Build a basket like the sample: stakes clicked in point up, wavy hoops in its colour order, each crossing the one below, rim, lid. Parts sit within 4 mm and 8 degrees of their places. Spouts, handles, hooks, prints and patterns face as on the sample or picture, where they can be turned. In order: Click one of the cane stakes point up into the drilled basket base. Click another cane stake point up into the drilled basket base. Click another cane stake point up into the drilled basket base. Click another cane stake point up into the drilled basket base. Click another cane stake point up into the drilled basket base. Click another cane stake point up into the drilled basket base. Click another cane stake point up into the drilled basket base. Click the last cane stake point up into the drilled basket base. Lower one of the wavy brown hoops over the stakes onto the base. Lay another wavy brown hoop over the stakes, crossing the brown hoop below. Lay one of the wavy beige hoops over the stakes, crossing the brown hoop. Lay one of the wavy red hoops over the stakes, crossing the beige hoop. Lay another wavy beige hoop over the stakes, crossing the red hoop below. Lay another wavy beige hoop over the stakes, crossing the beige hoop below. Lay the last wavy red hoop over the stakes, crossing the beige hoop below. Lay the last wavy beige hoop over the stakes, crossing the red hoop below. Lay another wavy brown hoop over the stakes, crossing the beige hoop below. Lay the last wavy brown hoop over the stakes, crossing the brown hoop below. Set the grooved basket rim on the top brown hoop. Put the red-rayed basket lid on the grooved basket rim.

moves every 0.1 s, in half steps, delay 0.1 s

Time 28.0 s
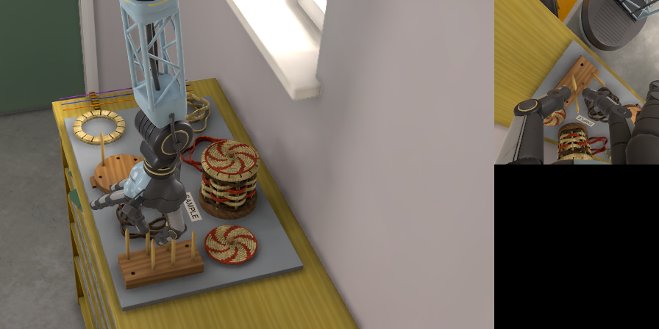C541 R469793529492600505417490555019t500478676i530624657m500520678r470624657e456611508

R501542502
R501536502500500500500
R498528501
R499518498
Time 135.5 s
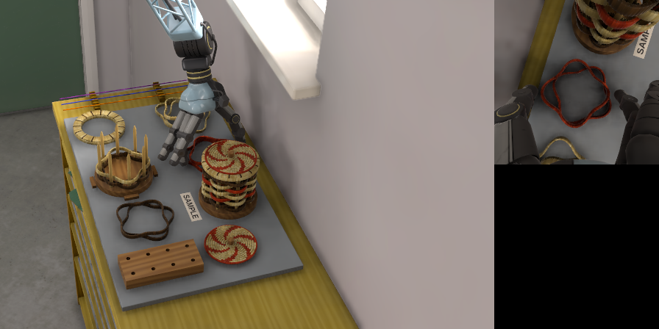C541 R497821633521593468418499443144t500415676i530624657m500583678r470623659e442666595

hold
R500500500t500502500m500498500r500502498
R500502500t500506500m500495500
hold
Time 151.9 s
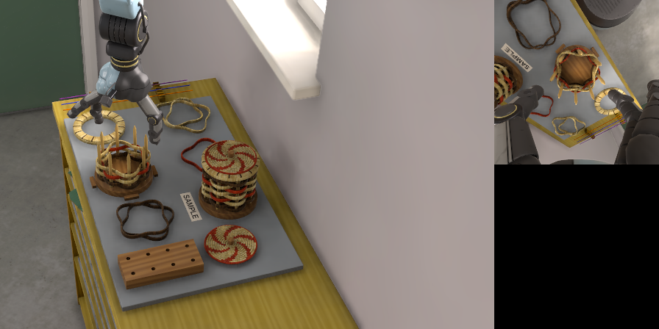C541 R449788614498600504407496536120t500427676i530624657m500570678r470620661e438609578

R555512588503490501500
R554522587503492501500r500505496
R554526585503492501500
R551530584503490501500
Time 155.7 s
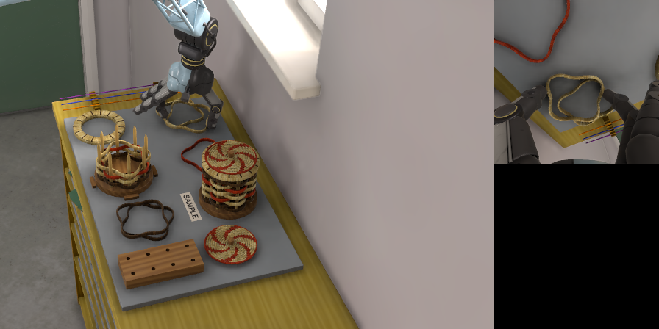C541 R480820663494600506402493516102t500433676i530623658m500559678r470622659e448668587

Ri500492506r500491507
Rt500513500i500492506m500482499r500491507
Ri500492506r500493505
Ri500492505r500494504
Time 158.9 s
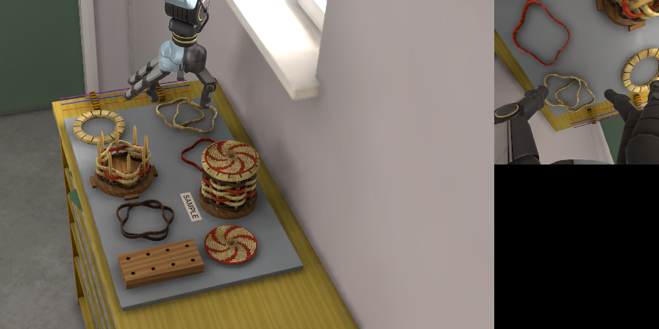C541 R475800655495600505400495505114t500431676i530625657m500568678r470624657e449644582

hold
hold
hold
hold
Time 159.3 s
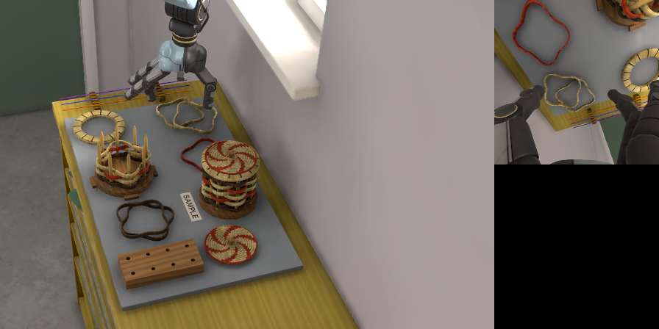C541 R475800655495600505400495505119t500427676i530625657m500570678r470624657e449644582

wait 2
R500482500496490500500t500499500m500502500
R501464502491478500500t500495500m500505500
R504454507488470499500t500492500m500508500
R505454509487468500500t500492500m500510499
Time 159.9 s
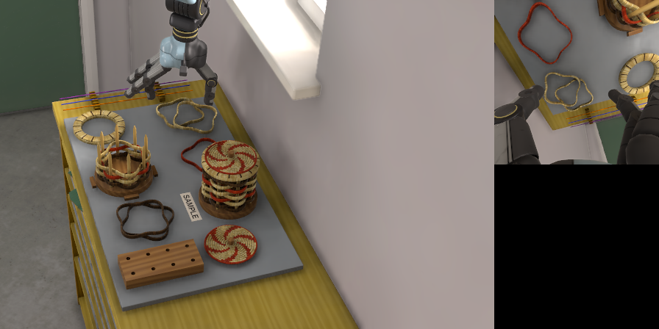C541 R476795656495600500400495495125t500425676i530625657m500573678r470624657e448642583

R507454512484468499500t500493500m500508500
R511456517485470497500t500494500
R516462526486470496500t500497500
R521472532486468496500
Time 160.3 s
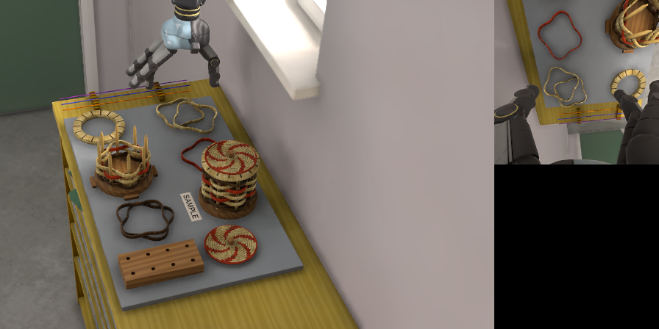C541 R478785658498599489404495472144t500416676i530625657m500583678r470624657e444641587

R523490535486468496500
R524508537486468494500
R521526532486468491500
R516538526489470492500
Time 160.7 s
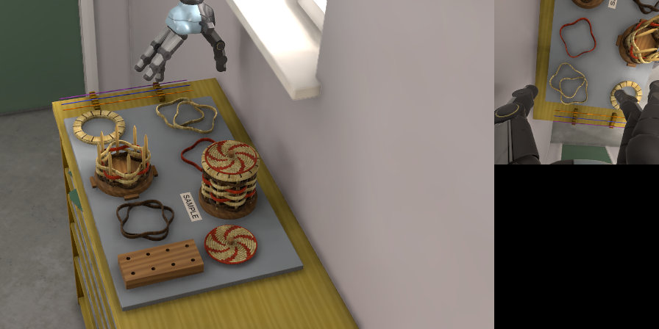C541 R483784666505598479414493450144t500415676i530625657m500583678r470624657e439650597

R508552516492478493500
R505566504495488496500
R500582500
R499590498
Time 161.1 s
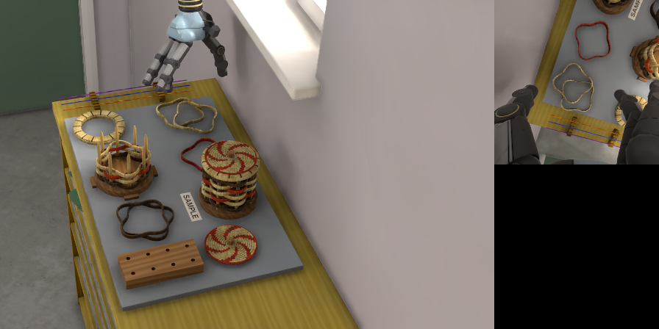C541 R485796668511596474421493439144t500415676i530625657m500583678r470624657e436664602

R500576500
R500552500
R499524498
hold
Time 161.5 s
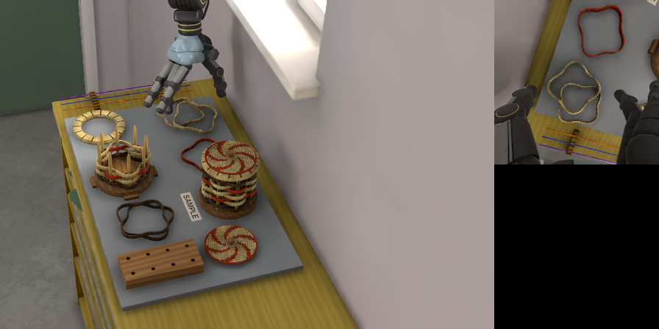C541 R485810669511596474421493439144t500415676i530625657m500583678r470624657e434675604

hold
R500500500
hold
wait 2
R502518499503500501500
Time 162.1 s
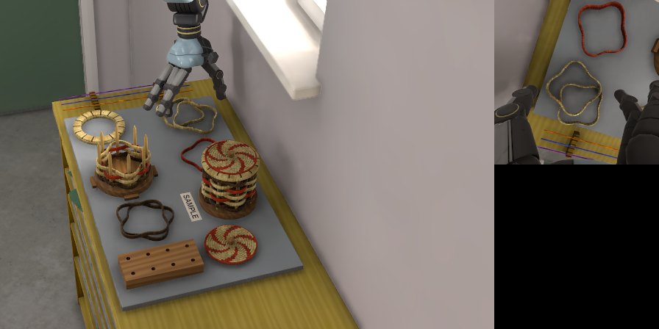C541 R485811669512596475421493439144t500415676i530625657m500583678r470624657e434675604

R502536499505500502500
R502542499
R503534501
R500526500
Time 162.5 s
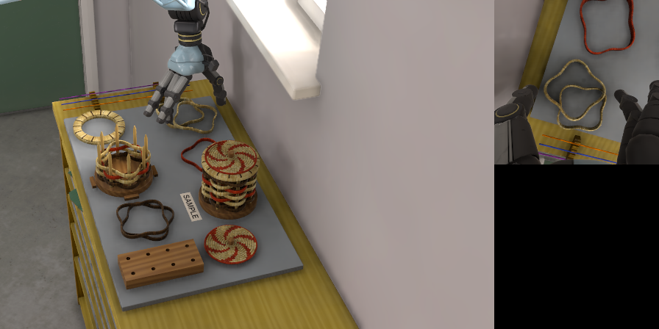C541 R485818669511597477421494439144t500415676i530625657m500583678r470624657e433682603

R500518500
R499510498
hold
hold
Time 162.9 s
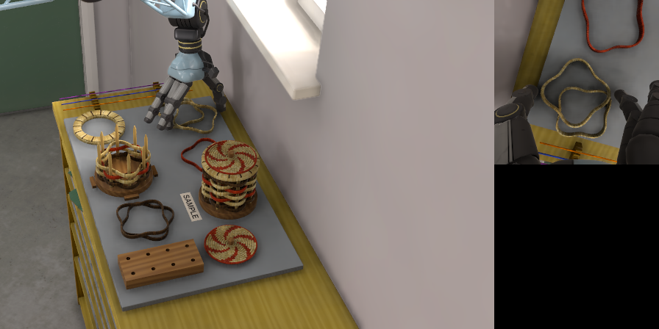C541 R485821669511597477421495439144t500415676i530625657m500583678r470624657e433684604

R501502502t500505500m500497500
Rt500506500m500496500
Rm500496500
Rm500496499
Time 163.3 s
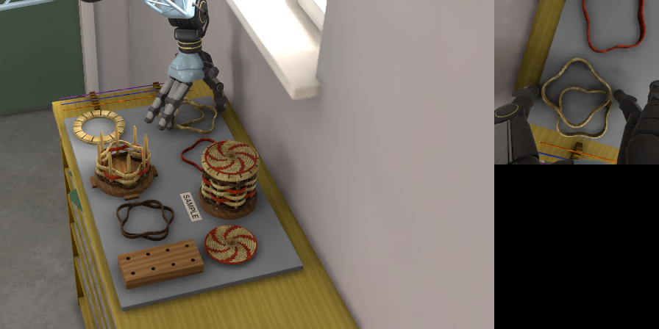C541 R485821669511597477421495439138t500418675i530625657m500579679r470624657e433685604

Rt500504500m500496499
Rm500496500
Rt500505500m500495500
Rt500505501m500494500
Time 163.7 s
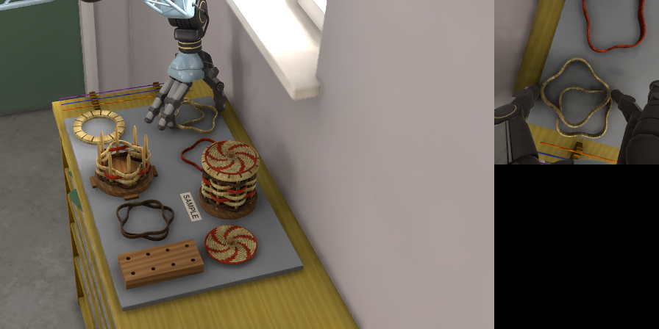C541 R485821669511597477421495439131t500420675i530625657m500574678r470624657e433685604

Rt500505501m500499500
Rt500503502i500499501m500496501
Rt500507502i500494505m500490502r500497503
Rt500511503i500493506m500483502r500493506
Ri500492506r500493506
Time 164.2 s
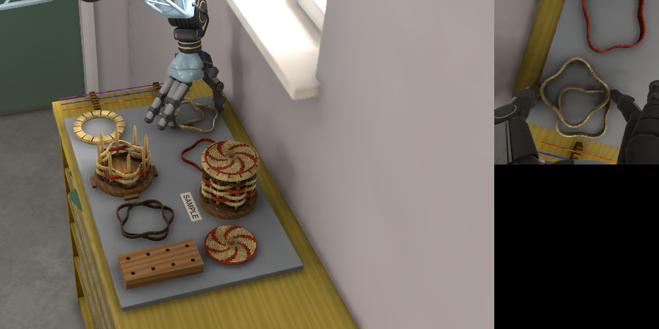C541 R485821669511597477421495439127t500421676i530620661m500571678r470622660e433684604

Rt500513502i500492506m500483501r500492506
R502498499i500492506r500492506
R501480497500504500500i500492505r500492506
R498454496500510500500i500492505r500492505
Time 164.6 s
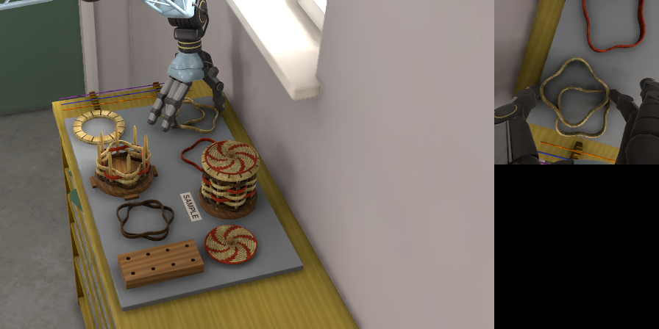C541 R485820669511597477421495439126t500421676i530612667m500571678r470613666e433683604

R493424490499520498500i500492505r500493505
R483408477496530497500i500492505r500495503e519404488
R474406459496536497500i500492504r500496502e523392479
R464416444496538497500i500493504r500499500
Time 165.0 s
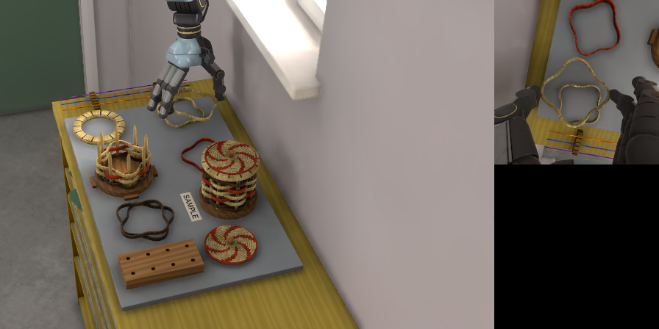C541 R482802664509596475410497456126t500422676i530601674m500571678r470604672e437662601

R455428431495538498500i500494503r500498501
R447442421495538498500m500482502r500496502
R445456416495538498500
R443466413495538498500
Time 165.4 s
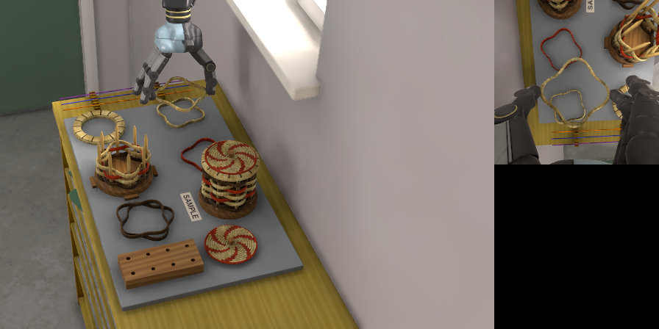C541 R473790650505596471402499479126t500422676i530595676m500571678r470601674e438639595

R441476409493540499500r500497501
R440484407493538499500
R438492408493538499500r500497501
R439498410494538501500r500497501
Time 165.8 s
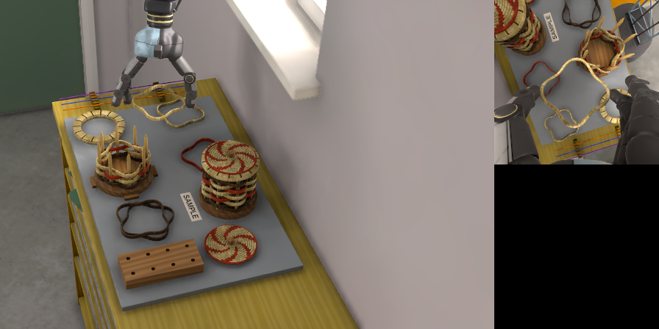C541 R460786631498595468400501507126t500422676i530595676m500571678r470598675e437625590

R440508412494538501500
R446516415494536501500
R459520435494528501500
R472522460496518502500
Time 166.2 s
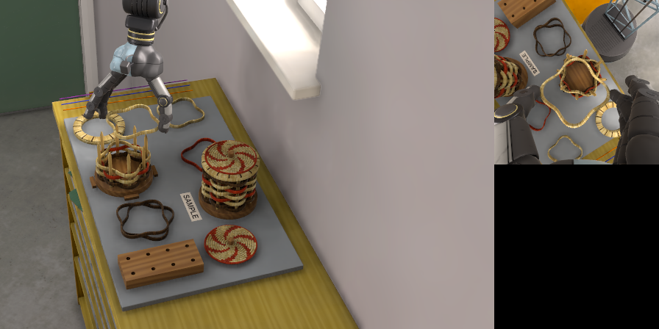C541 R447788613490593466406502534126t500422676i530595676m500571678r470595676e438620586

R485516481498510501500
R496506493
R500500500
hold
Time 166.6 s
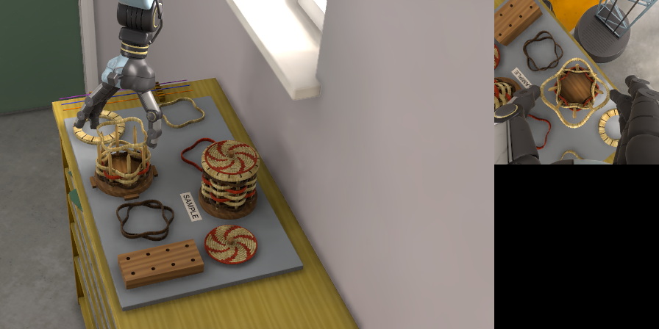C541 R445790609487593466408502540126t500422676i530595676m500571678r470595676e439622586

hold
R500508500503500505500
R500516500505500509500
R504524498
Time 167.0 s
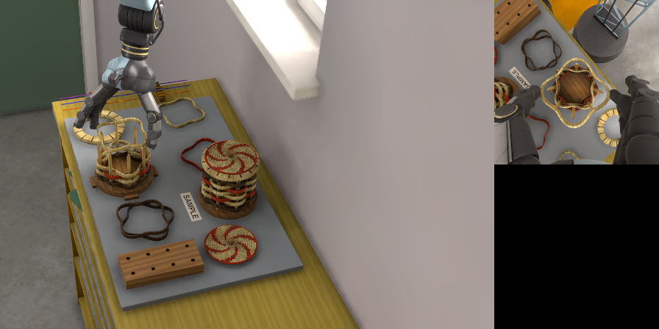C541 R445792609484593467408498540126t500422676i530595676m500571678r470595676e441624584

R502526499
R496528500
R498530501
R502538499
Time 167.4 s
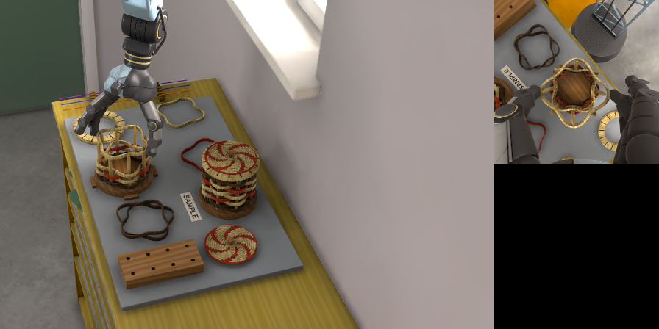C541 R445798609483593467408498540126t500422676i530595676m500571678r470595676e442629585

R502546499
R499538498
R499526498
R500512500
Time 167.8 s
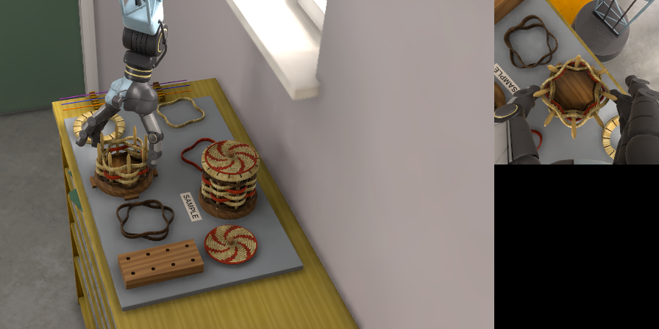C541 R445806609483593467408498540126t500422676i530595676m500571678r470595676e444636587

hold
hold
hold
Rt500506501m500491501
R499502498t500501500m500500501
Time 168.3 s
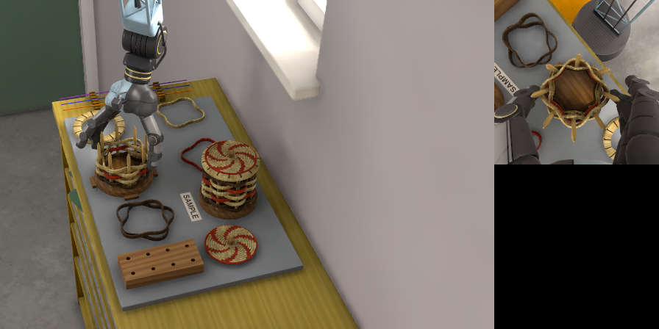C541 R445807609484593467408498540127t500422676i530595676m500572678r470595676e443636588

Rt500499500m500501500
R500502500
Rt500499500m500499500
R500498500t500499500m500501500
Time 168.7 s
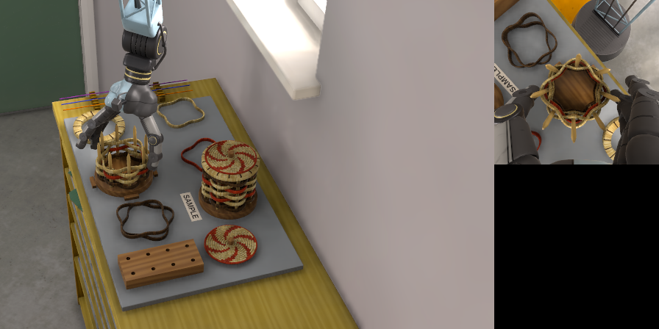C541 R445807609484593467408498540130t500420675i530595676m500574678r470595676e443637588

R500482500t500495501i500502499m500505500r500502499
R500462500t500493501i500515492m500509500r500515492
R500442500i500522487r500517491
R500432500t500498500i500521486r500516490
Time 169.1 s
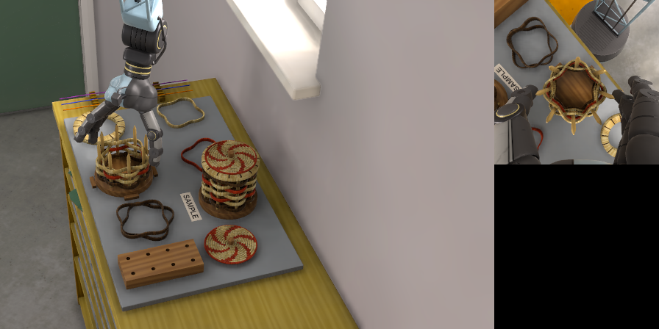C541 R445800609484593468408498540145t500413676i530608670m500582678r470607670e443630586

R499440498i500514490r500515489
R500456500t500502500i500509493r500513490
R500478500i500505496
R500492500i500502498
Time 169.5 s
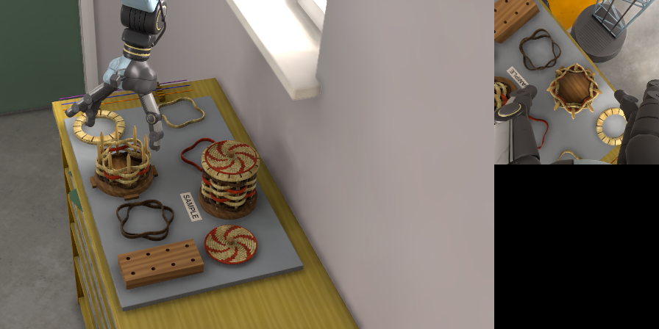C541 R445790609484593468408498540145t500414676i530623658m500583678r470623658e441622583

Ri500501499
Ri500501499r500501499
R502498499t500501500m500498500
R504490503t500504500m500494500
R507482505504502500500t500508500m500491500
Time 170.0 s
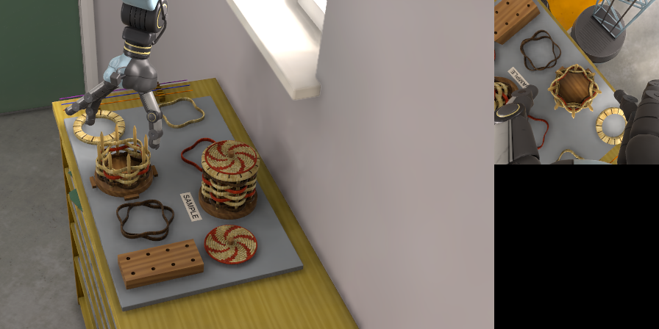C541 R445789609483593468408498540140t500417676i530622659m500580678r470624657e441621583

R515482512506502499500t500510500m500490500
R525488518506504499500t500509500m500490500
R538498530508504498500t500507499m500490500
R546510537510504497500t500506499m500489500
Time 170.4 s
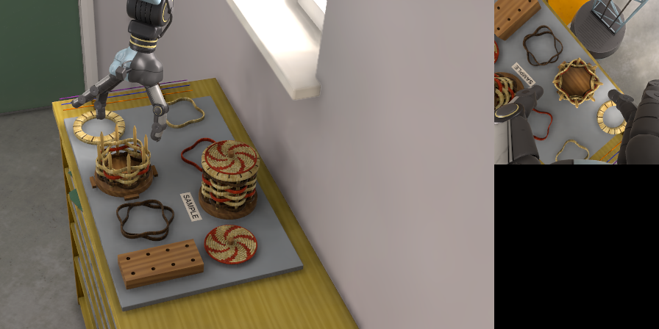C541 R450786614484595473409496542117t500427676i530622659m500567678r470624657e443620580

R553520540512506496500t500506500m500489500
R556526543512506498500t500507500m500489500
R555530544514506497500t500508500m500489500
R554534542513506495500t500509500m500489499
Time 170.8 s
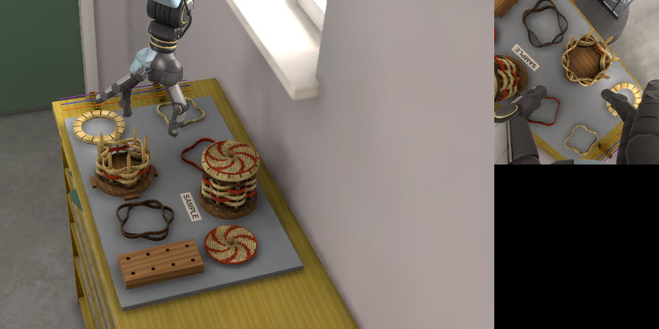C541 R462792623484597482411494545096t500434676i530622659m500554678r470624657e447628578

R554536542513506495500t500509500m500488494
R554538542513506495500t500509500m500488489
R550542539513506495500t500509500m500489485
R548542540513506495500t500509500m500490488
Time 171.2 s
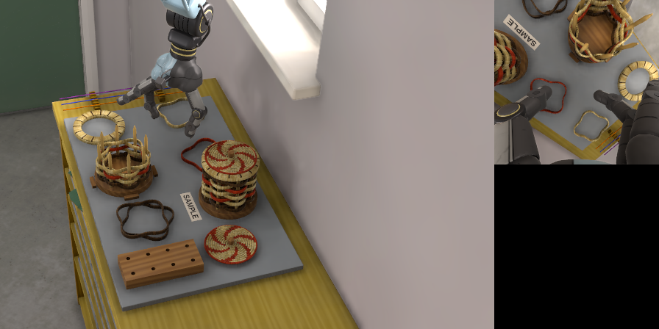C541 R474800632486599491413492549070t500444676i530622659m500537667r470624657e451640577

R547544538514506493500t500509496m500491493
R548546536514506493500t500510491m500490498
R542546532513506495500t500511487m500490500
R535544527512504496500t500511485m500490500
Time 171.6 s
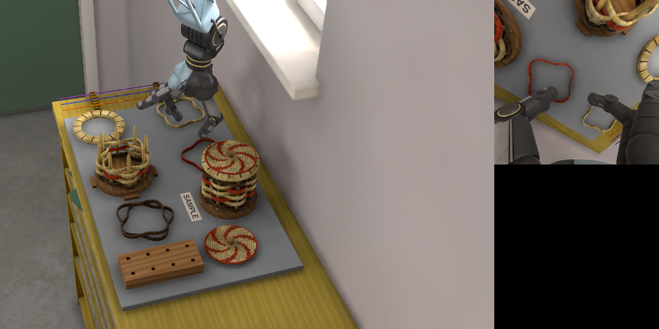C541 R484810640489599500415491552045t500457668i530622659m500526660r470624657e454652577

R523536517509504495500t500510490m500495500
R512526510t500508495m500496500
R505512504504502498500t500507499
Rt500506500
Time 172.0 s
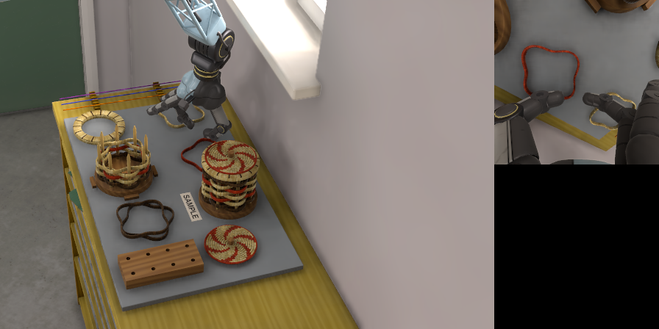C541 R487815643491600504416490553027t500469657i530622659m500519660r470624657e454659576

Rt500505501
Rt500506500
Rt500505500
Rt500505500
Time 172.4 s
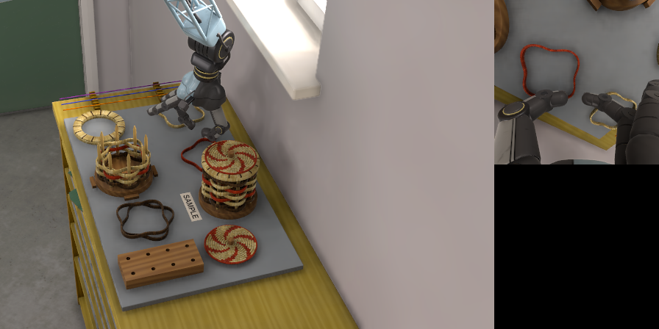C541 R487815643491600505416490554021t500475658i530622659m500519660r470624657e454658576

Rt500500499m500498499
Rt500502499i500501499m500495498r500498502
R500504500t500502500i500502498m500500499r500501500
R501520502t500502499m500499499r500500501
R500536504501500497500t500502500i500504496m500502501r500500499
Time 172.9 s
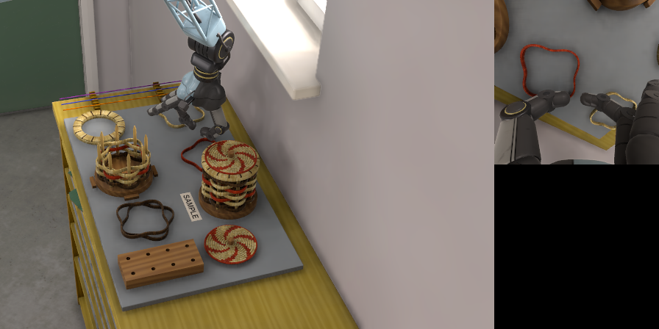C541 R487816643491600505416490554016t500478658i530622660m500517659r470625657e454660577

R499542503
R500538500
R502530499
R500520500m500501500r500500501
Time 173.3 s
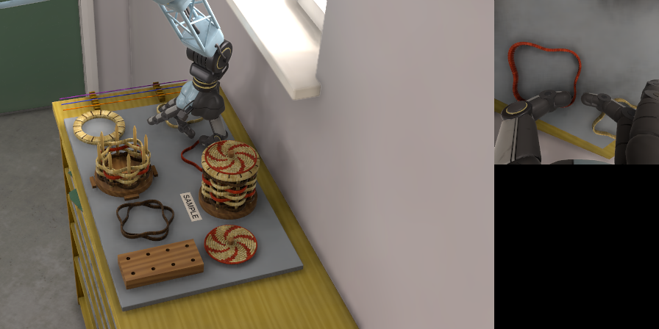C541 R488825644492600505416491554015t500479658i530622659m500518660r470624657e454667578

hold
R498504501r500500501
Rt500500501
Rt500500502
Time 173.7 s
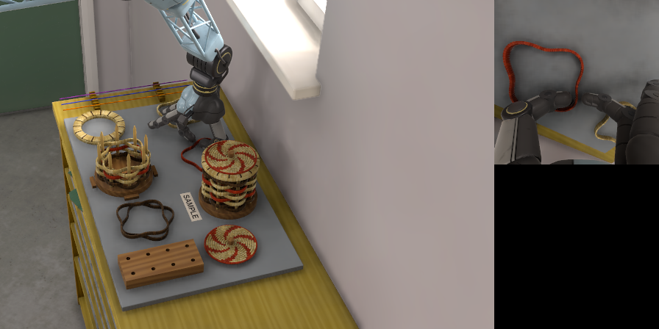C541 R488826644493600505416491554015t500480657i530622659m500519660r470625657e454668578

Ri500503497m500498500
R498502501t500504501m500495500
hold
R498502501i500503497m500495500
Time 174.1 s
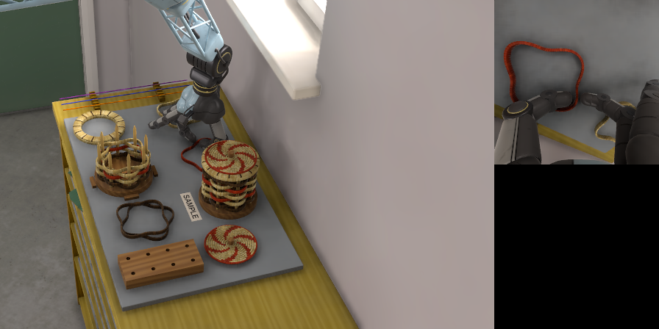C541 R488826644493600505416491554010t500482657i530621660m500515660r470623659e454668578

Rt500503501m500495500
Rt500503501m500495500
Rt500504500m500495500
Rt500504500m500496500
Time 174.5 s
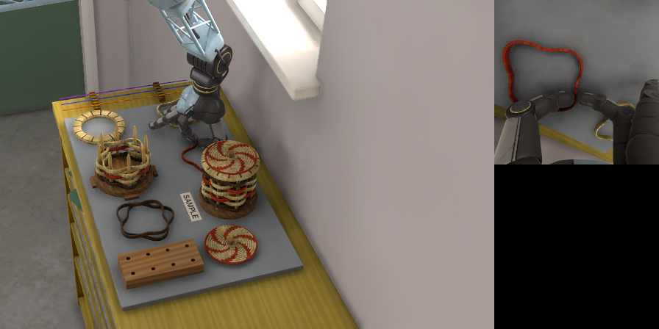C541 R488826644493600505416491554001t500484658i530621661m500509660r470623659e454668578

Rt500504500
Rt500503498i500503498m500493496r500500499
Rt500508495i500499501m500485490r500497503
Rt500512492i500495504m500480485r500493505
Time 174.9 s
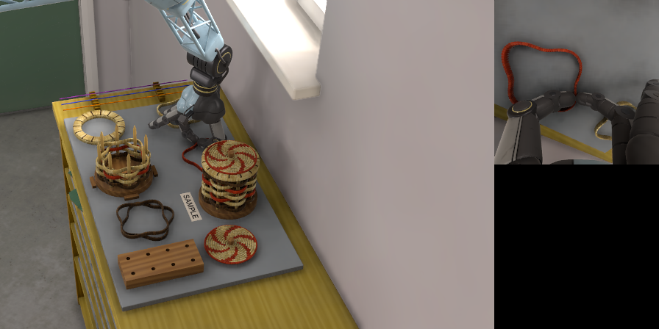C541 R488826644493600505416491554000t500486658i530622660m500507660r470620661e454668578

Ri500492506m500481487r500492506
Rt500513492i500492506m500480487r500492506
Ri500492506r500492506
R499498498i500492505
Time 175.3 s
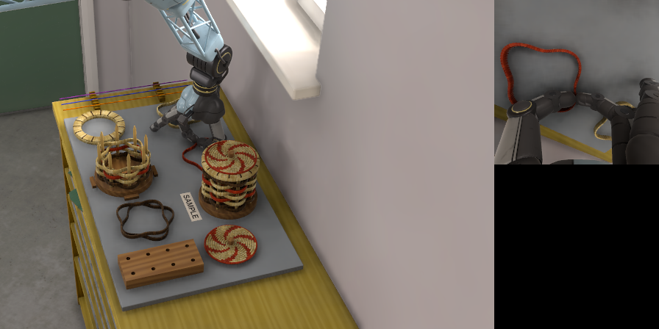C541 R488826644492600506416491553000t500486658i530612667m500507659r470615665e454668578

R499480498i500492505r500492505
R499456498497498499500r500492505
R490424494497494499500i500494503r500492505
R478402489497492499500r500492504
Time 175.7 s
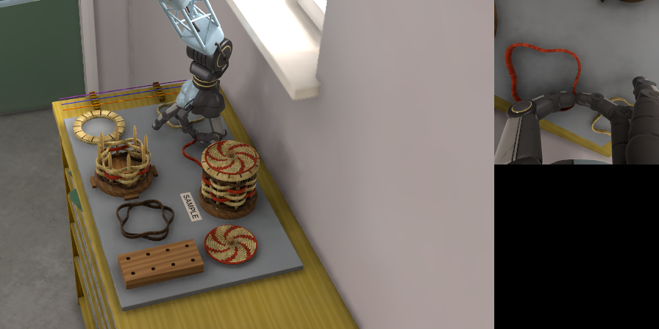C541 R487817643493600505415491552000t500486658i530604672m500507659r470606671e454659577

R461398482497492499500i500495503
R446408474497490499500i500495502r500495502
R430420466497490499500m500481487r500495502
R421432460496490500500
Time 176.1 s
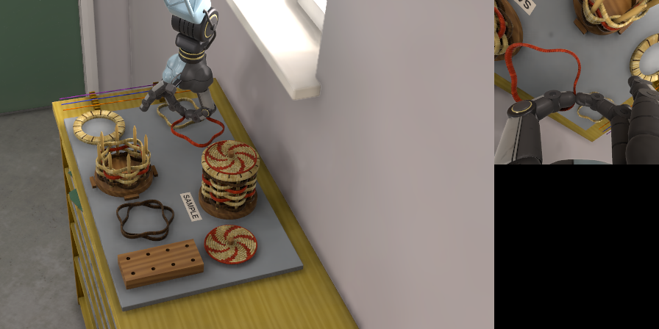C541 R476797638494600503411493546000t500486658i530597675m500507659r470598675e450634576

R411446456496490500500i500498501r500496502
R406458454497490499500
R402470452497490499500
R402478450496490500500
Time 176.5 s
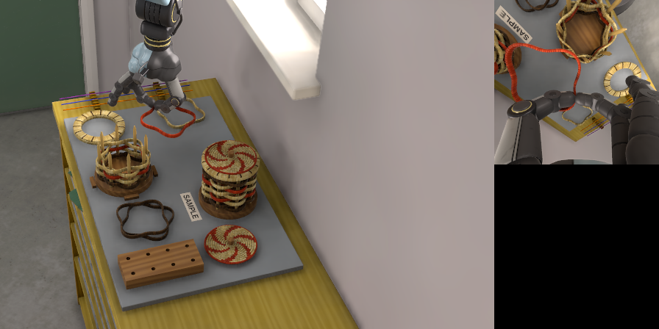C541 R456788628496600501408495540000t500486658i530595676m500507659r470595676e442616578

R402492452496490500500
R407504456496492500500
R430514466497494499500
R457520478498494501500
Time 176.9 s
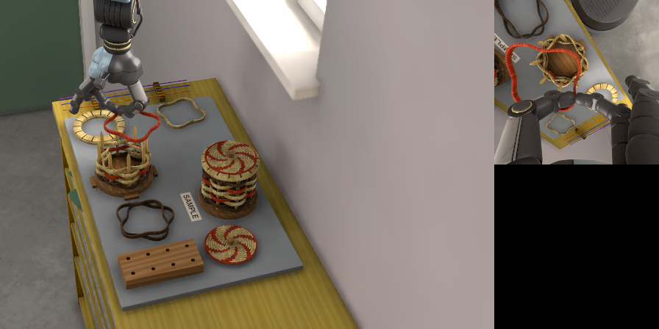C541 R437788619497600499406497534000t500486658i530595676m500507659r470594676e431609586

R481514490
R495506496
hold
hold
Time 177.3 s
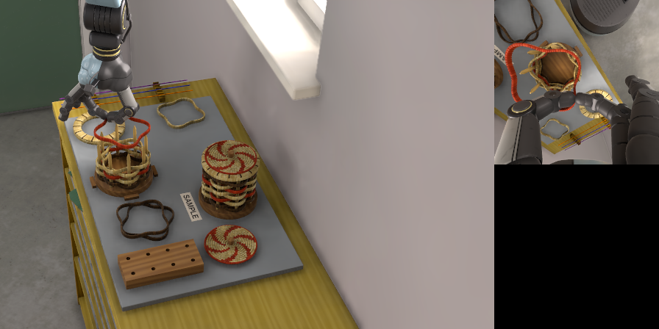C541 R434790618496600499405497532000t500486658i530595676m500507659r470594676e431610588

hold
hold
R500508500501500497500
R501516502
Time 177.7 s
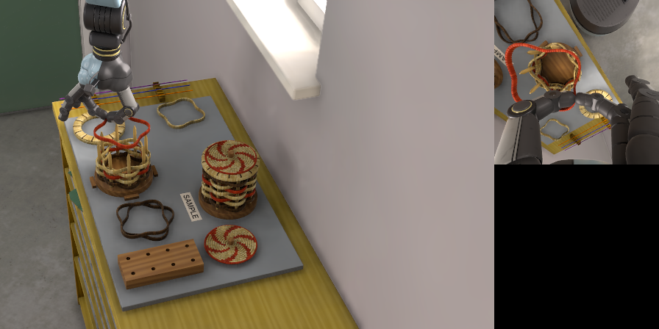C541 R435790618496600499405497532000t500486658i530595676m500507659r470594676e430610589

R499520503500502496500
R501520502502502495500
R498520501
R498522501501500497500
